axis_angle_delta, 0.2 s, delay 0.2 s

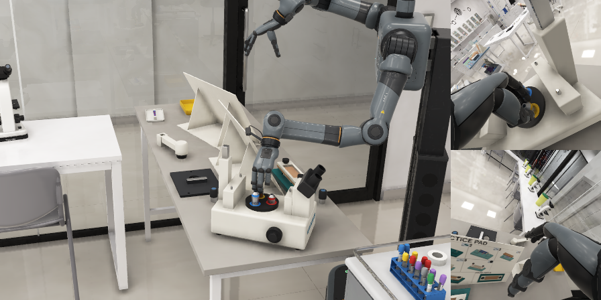R 564 68 493, 0 0 -100, 100 0 0, 96, tips 17 -13 122, 29 106 123, 6 107 125, -18 107 121. L 499 522 149, 1 -2 -100, -9 -100 2, 19, tips 17 -28 124, 25 -64 125, 6 -65 125, -13 -41 67. Base. Camera 278 2343 1059, 17 -90 -39, -98 -19 2

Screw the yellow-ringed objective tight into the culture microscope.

right position: -0.1 0.0 0.0; thumb: 0.0 0.0 0.0
left position: -0.2 0.0 0.0; rotation: 0.01 -0.01 -1.00 25.7; gripper: 0.1; thumb: 0.1 -1.4 -0.4; index: 0.0 0.6 -0.2; middle: 0.0 0.6 -0.3; ring: 0.0 0.0 -0.3
base: 0.0 0.0 0.0
